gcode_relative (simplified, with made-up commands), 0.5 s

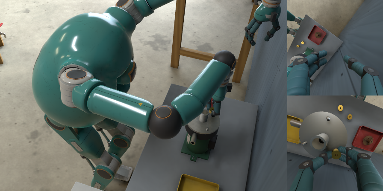R 504 -29 186, 1 0 -100, -35 94 -1, 13, tips 0 -15 145, 12 15 146, -12 16 146. L 601 205 371, 2 2 -100, 84 54 2, 42, tips 0 30 145, 12 -29 147, -12 -29 147. Base. Camera 521 -857 1098, -22 65 -73, 94 34 1

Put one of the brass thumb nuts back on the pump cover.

T1 G91 G1 X-0.3 Y-0.8 Z-1.4 A-0.3 B-0.2 C0.3 S22.9
T1 M100 (thumb) 0.0 -20.2 6.5
T1 M100 (index) 0.0 17.1 4.8
T1 M100 (middle) 0.0 17.6 4.8
T2 G91 G1 X0.0 Y0.0 Z0.0 A0.0 B0.0 C0.0 S42.2
